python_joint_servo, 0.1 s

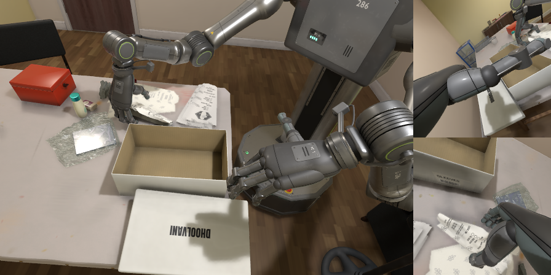R joints 53 20 61 23 -108 -17, 741 -318 777, -48 -21 -85, 78 35 -52, 86, tips 18 6 148, 25 111 149, 5 109 149, -15 109 144, -33 117 125. L joints 44 27 104 49 -96 -6, 714 225 933, 13 -11 -99, -78 60 -17, 83, tips 146 -24 50, 25 -124 148, 5 -125 149, -15 -125 145, -32 -83 130. Torso joints 609. Camera 997 336 1367, -46 -49 -74, -78 62 7
right.servo_j([0.927, 0.348, 1.069, 0.394, -1.891, -0.298])
right.gripper.move(0.086)
right.move_thumb(0.018, 0.006, 0.148)
right.move_index(0.025, 0.111, 0.149)
right.move_middle(0.005, 0.109, 0.149)
right.move_ring(-0.015, 0.109, 0.144)
right.move_little(-0.033, 0.117, 0.125)
left.servo_j([0.767, 0.464, 1.818, 0.851, -1.676, -0.100])
left.gripper.move(0.083)
left.move_thumb(0.146, -0.024, 0.050)
left.move_index(0.025, -0.124, 0.148)
left.move_middle(0.005, -0.125, 0.149)
left.move_ring(-0.015, -0.125, 0.145)
left.move_little(-0.032, -0.083, 0.130)
torso.move(0.609)

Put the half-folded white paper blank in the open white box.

right.servo_j([0.942, 0.339, 1.040, 0.374, -1.897, -0.301])
right.gripper.move(0.079)
right.move_thumb(0.018, 0.010, 0.148)
right.move_index(0.025, 0.107, 0.149)
right.move_middle(0.005, 0.104, 0.149)
right.move_ring(-0.015, 0.104, 0.144)
right.move_little(-0.033, 0.120, 0.123)
left.servo_j([0.767, 0.464, 1.819, 0.852, -1.676, -0.099])
left.move_middle(0.005, -0.124, 0.149)
left.move_little(-0.030, -0.083, 0.129)
